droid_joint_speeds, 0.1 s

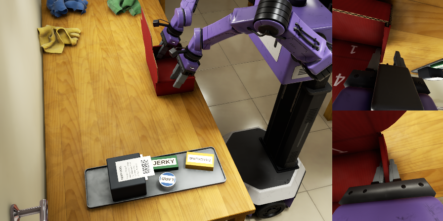R joints 82 68 85 125 -105 -81 -92, 508 -244 31, 51 -3 -86, 0 -100 3, 14. L joints 137 3 44 110 -69 -48 -72, 494 5 84, 45 -1 -89, 0 100 -1, 40. Torso joints 712. Base. Camera 773 1020 1028, -16 -67 -73, -97 23 0

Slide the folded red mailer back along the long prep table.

[0.05, -0.54, -0.02, -0.31, 0.07, -0.16, 0.26, 0.91, 0.18, 0.20, -0.19, 0.02, 0.35, -0.08, 0.42, 0.32, 0.001, 0.000, 0.000, 0.00]
